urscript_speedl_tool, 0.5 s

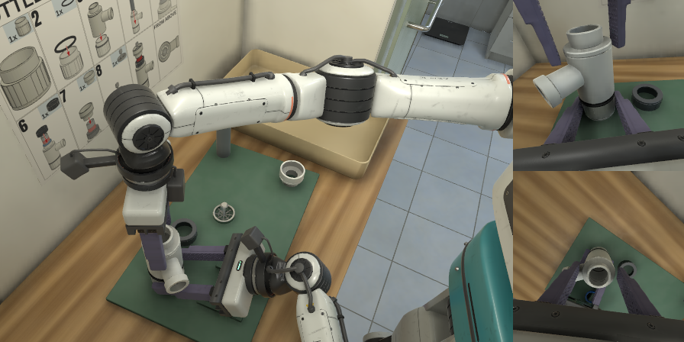R -113 579 348, -1 100 0, -5 0 100, 72. L -110 681 347, -88 42 22, 24 0 97, 58. Base. Camera 711, 5 75 66, 100 -7 0

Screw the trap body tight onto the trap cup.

speedl(in_tool([0.000, 0.000, 0.000, 0.00, 0.00, 0.07]), a=5) # right
rq_move(150) # right
speedl(in_tool([0.000, 0.000, 0.000, 0.00, 0.00, 0.00]), a=5) # left
rq_move(160) # left
set_base([0.000, 0.000, 0.000])
